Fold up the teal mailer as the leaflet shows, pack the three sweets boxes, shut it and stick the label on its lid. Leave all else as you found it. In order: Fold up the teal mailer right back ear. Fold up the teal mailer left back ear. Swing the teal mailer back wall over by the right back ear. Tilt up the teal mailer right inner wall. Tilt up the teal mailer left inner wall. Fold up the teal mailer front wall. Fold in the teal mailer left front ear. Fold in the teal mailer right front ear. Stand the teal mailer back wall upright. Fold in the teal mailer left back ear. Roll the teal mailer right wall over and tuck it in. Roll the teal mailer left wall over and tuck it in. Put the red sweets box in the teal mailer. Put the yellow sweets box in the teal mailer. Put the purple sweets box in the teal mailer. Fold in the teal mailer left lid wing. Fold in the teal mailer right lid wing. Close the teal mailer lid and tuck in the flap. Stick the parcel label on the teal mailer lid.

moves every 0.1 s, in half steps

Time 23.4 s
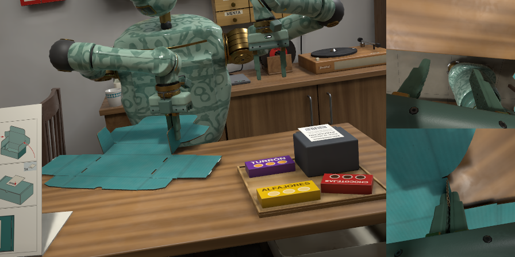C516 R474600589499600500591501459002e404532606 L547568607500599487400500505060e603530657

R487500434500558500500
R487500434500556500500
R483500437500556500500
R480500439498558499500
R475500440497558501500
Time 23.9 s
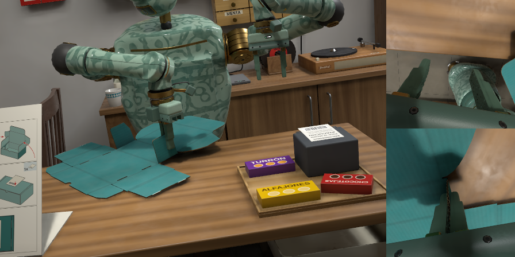C516 R470600572499600499558500419002e405535606 L547568607500599487400501505060e603530657

R470498442499556502500
R465498444500556500500
R462500447498556499500
R456500451498556499500
R450498453500558500500
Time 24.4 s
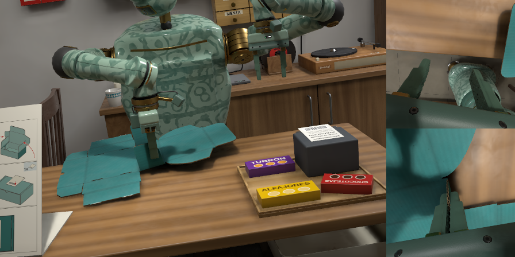C516 R460600558498600499511500401002e405537605 L547568607500599487400501505060e603530657

R447498456500558500500
R444500459500556500500
R441500464499556502500
R441498471497558501500
R443498476498556499500
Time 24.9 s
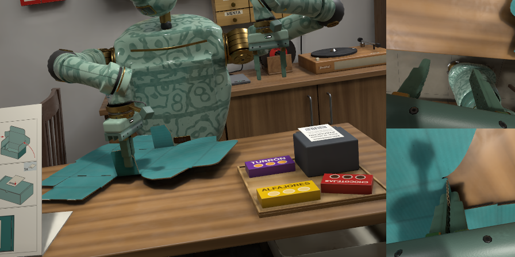C516 R445600548498600499459498409002e401539605 L547568607500599487400500505060e603530657

R443498480498556499500
R447498486500558500500
R456498492500558500500e472510504
R464498498500556500500 Le500494504
R475500503500556500500
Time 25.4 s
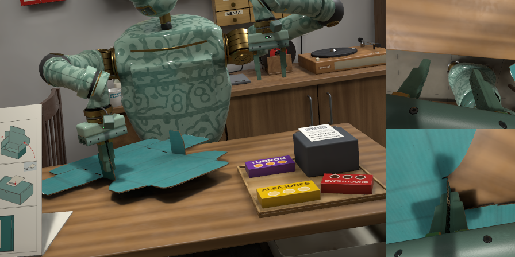C516 R433600545498600500419499441002e395541606 L547568607500599487400500505060e603530657

R488498508497556501500
R502500516497556501500
R512498518500552500500
R523498518500546500500
R527498518500538500500
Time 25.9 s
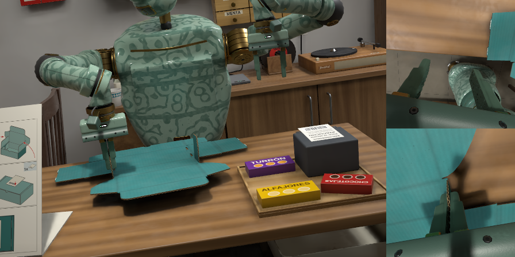C516 R436600549498600499401498484002e391541607 L547568607500599487400501505060e603530657

R523500516500526500500
R514504508504514500500
R506510500511506500500
R502516496514502502500
R499518497515500500500
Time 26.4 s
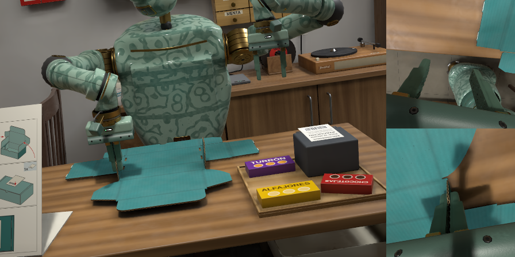C516 R438603550497600508400498494002e396543605 L547568607500599487400501505060e603530657

R499512497513500501522
R500504500
hold
hold
R499472497 L485514485502498501500
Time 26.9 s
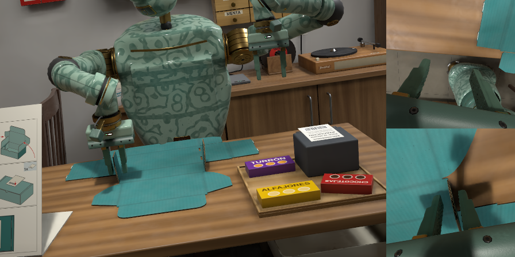C516 R438604549497599512400498494024e401544605 L547568607500599487400501505060e603530657

R499424491 L458542456507494505500
R490404498499500497536 L435562433510492506500
R471424518497500497500 L427568426512492507500
R444458546495500496500 L427570426512490507500
R424486568492500494500 L430572429510490508500
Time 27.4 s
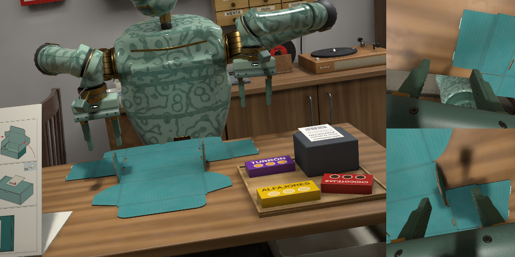C516 R430587554499600509400500494060e392534608 L531584589495600497400495498060e592531638

R412504580492502492500 L445584446508494508500
R410510586492502492500 L465600470503496503500
R412514585492500492500 L484588487
R418518581492500494500 L494546498
R436542564493500495500
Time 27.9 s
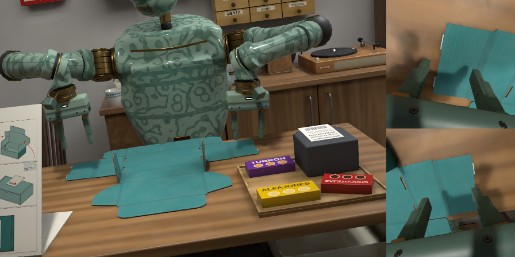C516 R408591574506600500400506495060e358537627 L524603583493600499400493495060e585541627

R464578539
R489580517
R500544504
hold
R498498504
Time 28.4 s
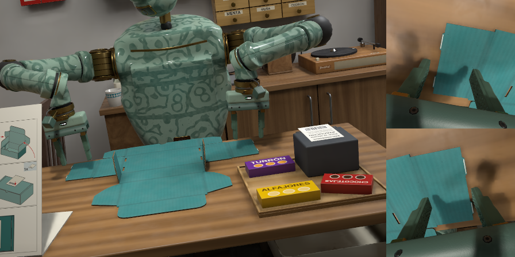C516 R405603577507600500400507494060e352544632 L524602583493600499400493495060e585541627

hold
R499514502 L497508501502500501500
R496540505 L494522504
R500546506 L491532507
R511526505 L490534509
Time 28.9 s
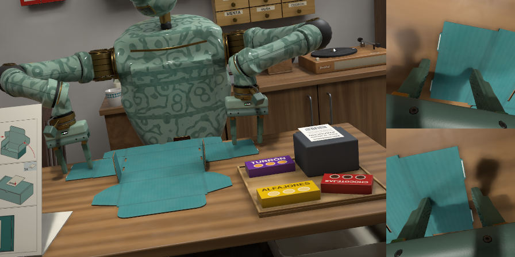C516 R405609578507600500400507494060e352547632 L523607583493600500400493495060e585543627

R516504503 L487524505
R514500502 L481512503
R508492501500498500500 L483500499
R506476500500498504500 L487500499
R511466500500498515500 L489490500500500500500
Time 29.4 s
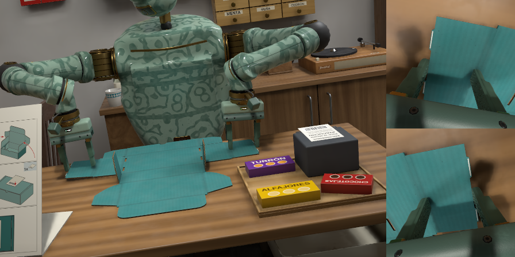C516 R407607578503600500400503494063e353546630 L521610584494600500400494494062e583544625

R519466501498500530500 L488476502500500496500
R523470503499500539500 L487466501500500485500
R529474503497498542500 L481464499501502472500e440450468
R532480502498498540500 L477468499500502463500e417444461
R534486501499498539507 L473474497500500459500
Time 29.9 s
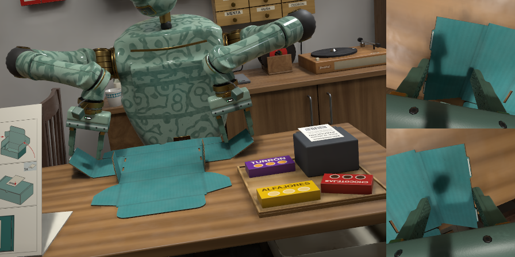C516 R411599578466594497406466495063e367535620 L518602584518598501402518494062e572534619

R536492502498498530500 L470480498500500459500
R540496502499498517500 L468484499501502461500
R534500501500498504500 L464488498502502470500
L460494498501500483500
R506500500 L468488498500500494500
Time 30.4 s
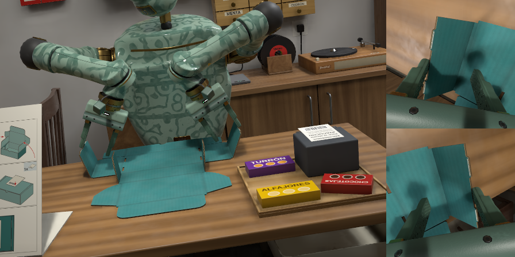C516 R418597579453588496412453495063e381529614 L510597583546589502411546494062e548525612

R500484500500500494500 L483476499
R503474499500508485500 L494470508496492514509
R508472501501522472500 L493476523489478530500
R516482503501534461500 L490488535487468542500
R519490501502540455500 L486496538486464548500
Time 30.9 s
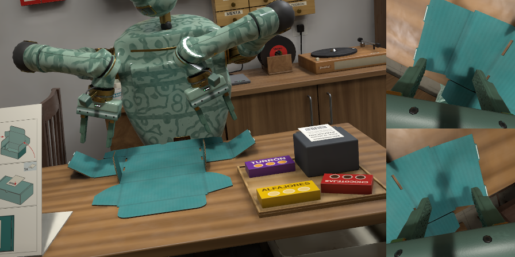C516 R420592579474596503404474511060e374531616 L507592588525597501406525477070e556526615

R520492500501542451500 L486498539485462550500
R519490501501540451500 L485498541485462550500
R523494501501544457460 L479500539486458548520
R532500501502550468460 L473504539487452542500
R550508499504558486460 L460510539487442531500
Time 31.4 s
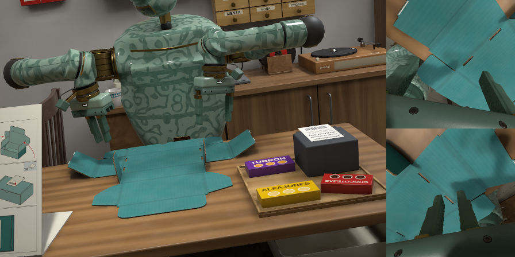C516 R427592579513599507413508549007e363543621 L502593598486598488421482442090e578540622

R567516500508568508480 L441518538489428517500
R581522499515576521500 L427524539491418507500
R585524499517582527500 L422524536492412503500
R586534502517582527500 L421524538492410503500
R583550504516578524500 L421524538492410503500
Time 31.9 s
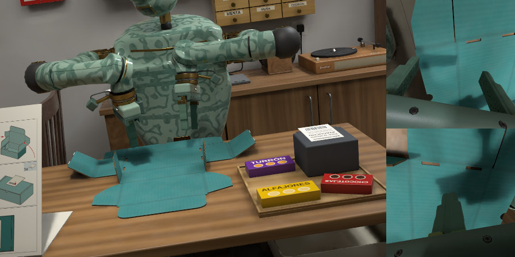C516 R449599579500599513466488593000e382546609 L482599607497596471482471406090e559544611

R561548504511558515500 L437520530494430504500
R529526503506530507500 L467510516497464503500
R507504503
hold
hold
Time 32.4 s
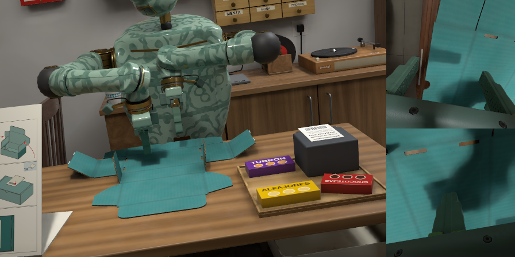C516 R455604580498599517486483598000e391550606 L476601610503595468505468405090e544545607

hold
hold
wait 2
R500520500 L502522496492500499500
R502540501 L502544490484500497500
R501546503 L503546482481500499500
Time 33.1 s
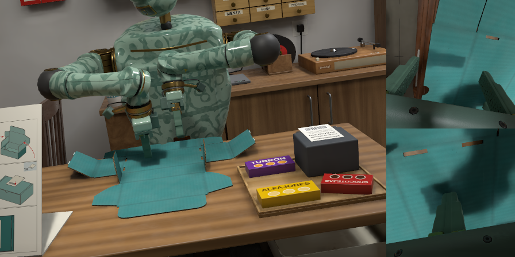C516 R455608579498599517486483597000e391552606 L476605609503593463505463407090e543547607

R501534503 L501528477482500501497
R500522504 L501502483485500500497
L501482492489500500493
L501470498
L500464496498500499488
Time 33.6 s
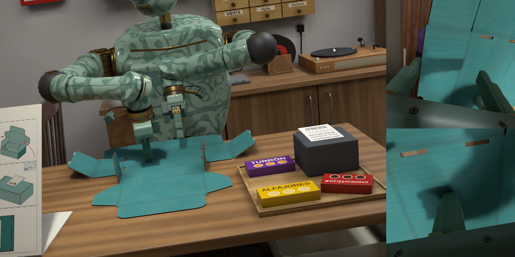C516 R455610579498599516486484598000e391554606 L476606606503588453505453412080e541545607

L499458491
L499454482504500502487
L502454470512498503500
L501458457517498501487
L503470442
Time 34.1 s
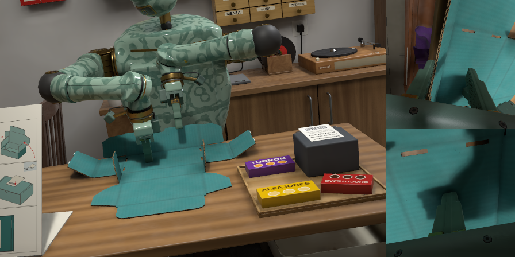C516 R455610579498599515486484598000e391554606 L477595601504591460505460409046e545540608

L502484434506500500500
L503504430
L503522432
L503536442
L504542454
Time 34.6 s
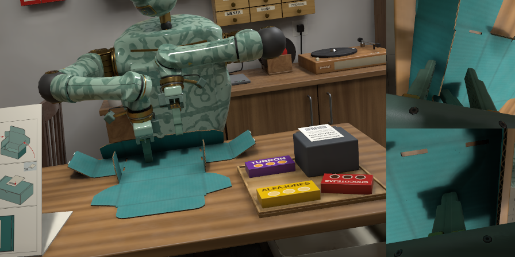C516 R455610579498599515486485598000e391554606 L477597585503593463505463407045e548543608

L503530473
L503510488498500499500
L504472502
L511430515498500499497e513446510
L535418534
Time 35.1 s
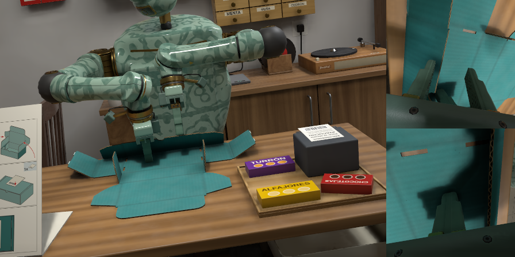C516 R455610579498599516486484598000e391554606 L478593584503593463505463407043e549540609

R498514504 L564436549500500500511
R496478498 L581466560504498500500
R490436492500500500540 L582488567511498500500
R483402489496500500540 L577508580518500499500
R473400497489502500536 L570522581522500500500
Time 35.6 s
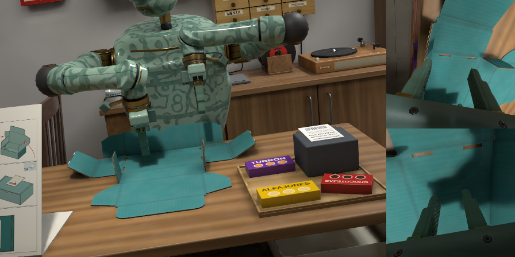C516 R453599578498599515486485598040e390547606 L496585600502595468505468405054e567536616

R454416511477504499500 L545520554517500501500
R435432527466506499500 L517510522509500499500
R424452542464508498500
R427470556470506498500
R435496568476504501500
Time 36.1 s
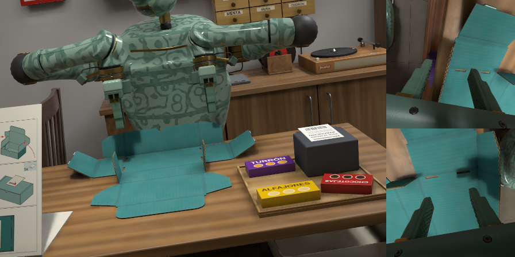C516 R439583584500600491490509599054e369539618 L502587607502597475505475403054e573538619

R440516577480504500500 L502500501
R439526583485504500500
R442526580487504499500
R464518554
hold
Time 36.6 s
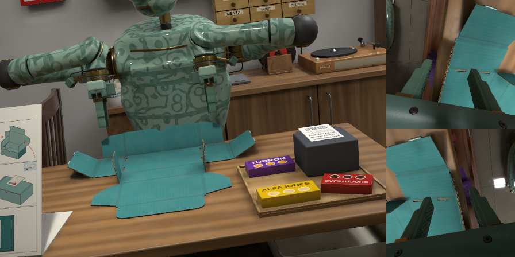C516 R423587603501597475494525597054e351544633 L502587607502597475505475403054e573538619

R501502503502500501500
hold
R499504502500500500496 L500504500500500500496
R499528497 L500526494
R502552490500502500500 L504550486500502500500
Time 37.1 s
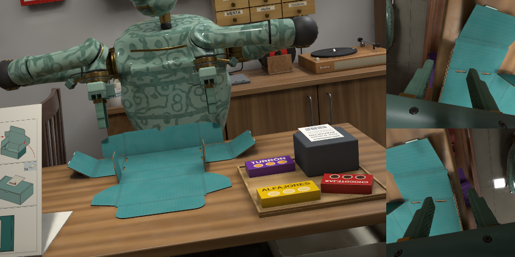C516 R423590603501597475494525597050e351545633 L502590606502597475505475403050e573540618

R503560488 L504558484
R502550490500500500460 L503550488500500500460
R500530496500500500460 L500530496498500499460
R501510498500500500479 L498510499498500499479
R500500500
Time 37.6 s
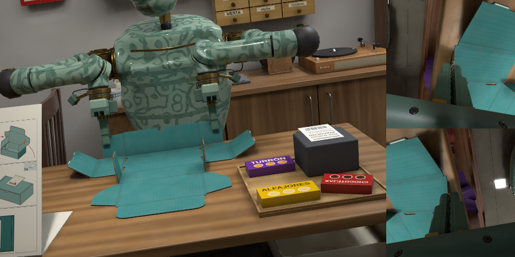C516 R423600601501597475495525597003e351551632 L503600604503597475505475403002e573546618

hold
hold
R500500500501494503500 L500502500502504501500
R504496486501462509500 L500500494501512498500
R508492471501428518500 L500498489502522494500
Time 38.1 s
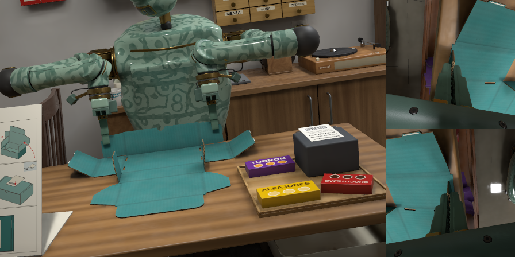C516 R423599599501597475485525596002e352550632 L503599603503597475501475403002e573545618

R514490461500410522500 L500496485500528494500
R519492460500408522500 L499496482500528494500
R526494465502406520500e529470473 L497496481505528493500
R528498469509406521500 L497496481511528494500
R533500473512406518500 L497498481513528495500
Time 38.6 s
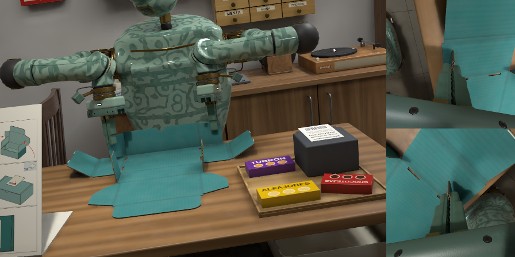C516 R429598589500598481412509546002e359543625 L502599598502598480473482405002e573543618

R535502478511406515500 L498498484513528495500
R538502488505406515500 L497498486509528495500
R538502497501406513500 L496498490504530495500
R537502505499404513500 L497498492502530494500
R534502512497404512500 L497498492500528494500
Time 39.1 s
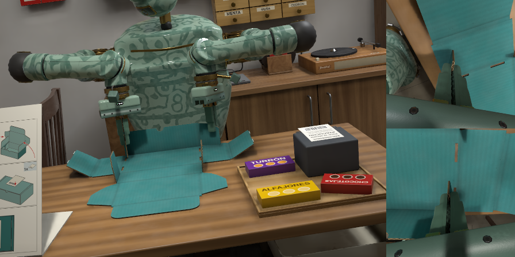C516 R440598588499599486406495465003e369538618 L501598595502599486449488414002e571542617

R531502519497404512500 L495498491500528496500
R529504525499404513500 L495498491500530496500e492484499
R524504530499404513500 L495498491500530494500
R519504532500410511500e516478498 L497498492500530494500
R509504521500440506500 L495498491500534494500
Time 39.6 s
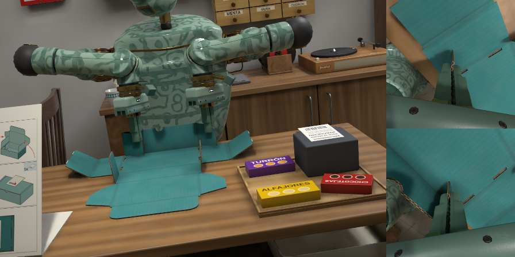C516 R447599594500599485461486409002e375533615 L499598592501599486429491430002e568539616

R499502508501480503500 L493498491501542492500
R488498493502526496500 L481498488500564489500
R479496478501564492500 L473498487501586487500
R470496472500588489500 L465498490500600485500
R463496474501600487500 L461500494500606485500
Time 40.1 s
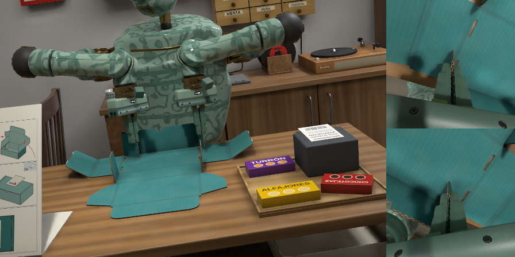C516 R443598590500599485426490434002e373535616 L492598589502599486401500489002e561535614

R458496480501602487500 L460500503500608485500
R459498485501596487500 L460500512500608485500
R464498492500578489500 L463502521500608485500
R473500497501556492500 L465502526500606485500
R484500502502530496500 L473504528500594485500
